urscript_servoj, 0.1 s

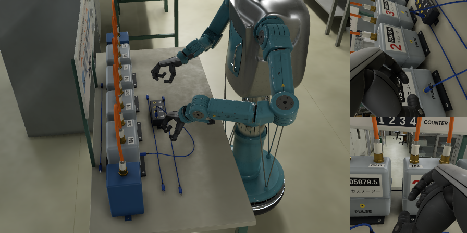R joints 24 16 -56 117 -19 -72 98, 463 9 180, 37 54 -75, 90 -39 16, 12, tips 17 28 107, 18 66 108, 6 44 74. L joints 12 68 -16 106 81 -45 -64, 478 375 179, 45 19 -88, -36 93 2, 12, tips 18 -28 106, 17 -67 108, 7 -43 74. Torso joints 339. Base. Camera 590 1507 1204, -10 -77 -63, -99 13 -1
servoj([0.4269, 0.2879, -0.9822, 2.0369, -0.3302, -1.2502, 1.7028]) # right
rq_move(223) # right
set_thumb([0.017, 0.028, 0.107]) # right
set_index([0.018, 0.066, 0.108]) # right
set_middle([0.006, 0.044, 0.074]) # right
servoj([0.2180, 1.1846, -0.2858, 1.8572, 1.4102, -0.7827, -1.1163]) # left
rq_move(222) # left
set_thumb([0.018, -0.028, 0.106]) # left
set_index([0.017, -0.067, 0.108]) # left
set_middle([0.007, -0.043, 0.074]) # left
set_torso([0.339])
set_base([0.000, 0.000, 0.0000])

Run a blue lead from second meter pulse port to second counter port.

servoj([0.4918, 0.2994, -0.9875, 2.0447, -0.2350, -1.3737, 1.5637]) # right
rq_move(222) # right
set_index([0.018, 0.067, 0.108]) # right
servoj([0.1575, 1.1968, -0.2656, 1.9000, 1.2080, -0.7218, -0.8514]) # left
set_thumb([0.018, -0.027, 0.107]) # left
set_index([0.017, -0.067, 0.107]) # left
set_middle([0.007, -0.044, 0.074]) # left
set_base([0.000, 0.000, -0.0007])
